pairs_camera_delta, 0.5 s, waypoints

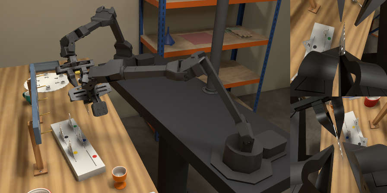R -249 -33 1146, 32 94 -13, -87 24 -43, 20. L -224 24 1125, -29 47 84, 87 -23 43, 0. Camera 740, 1 -87 -49

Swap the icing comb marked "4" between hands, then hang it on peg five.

R: position x=+10 y=+34 z=-5 rotation rx=-0.4 ry=+0.4 rz=-0.5 grip=-20 | L: position x=+0 y=+0 z=+0 rotation rx=-0.1 ry=+0.1 rz=+0.0
